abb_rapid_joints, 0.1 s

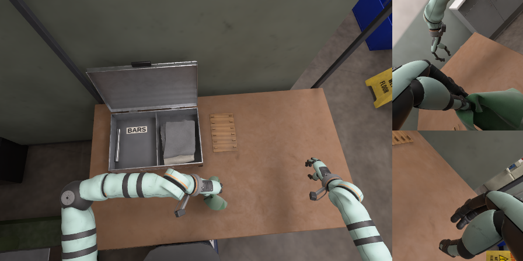R joints 117 124 -124 109 99 -40 21, 420 -540 993, 9 -1 -100, 99 -7 9, 28, tips 13 19 104, 18 60 105, 3 59 105. L joints 100 32 -64 105 111 -62 23, 365 -141 1092, 0 -14 -99, 0 99 -14, 0, tips 12 -34 106, 17 -44 106, 3 -42 106. Torso joints 237. Base. Camera 298 -72 1891, 34 -3 -94, -9 -100 0
T_ROB_R: MoveAbsJ [116.6,124.4,-124.1,108.7,99.4,-39.7,21.4], vmax, fine, tool0;
T_ROB_R: g_MoveTo 28.4;
T_ROB_R: Set_thumb [12.6,18.7,104.4];
T_ROB_R: Set_index [17.8,60.2,104.9];
T_ROB_R: Set_middle [3.3,59.3,105.3];
T_ROB_L: MoveAbsJ [100.1,32.5,-64.0,105.3,111.2,-61.7,22.9], vmax, fine, tool0;
T_ROB_L: g_MoveTo 0.0;
T_ROB_L: Set_thumb [12.0,-34.4,105.9];
T_ROB_L: Set_index [17.2,-43.9,106.0];
T_ROB_L: Set_middle [3.3,-41.7,105.7];
Set_torso [237.5];
Set_base [0.0,0.0,0.0];

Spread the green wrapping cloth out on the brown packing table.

T_ROB_R: MoveAbsJ [116.4,124.4,-124.0,108.5,99.3,-39.7,21.8], vmax, fine, tool0;
T_ROB_R: g_MoveTo 28.3;
T_ROB_R: Set_thumb [12.3,18.1,104.2];
T_ROB_R: Set_index [17.9,60.5,105.0];
T_ROB_R: Set_middle [3.3,59.2,105.3];
T_ROB_L: MoveAbsJ [97.8,30.4,-65.5,105.3,106.1,-59.2,23.1], vmax, fine, tool0;
T_ROB_L: Set_thumb [13.5,-49.9,100.9];
T_ROB_L: Set_index [16.5,-33.1,102.1];
T_ROB_L: Set_middle [3.8,-37.2,103.2];
Set_base [0.0,0.2,0.0];
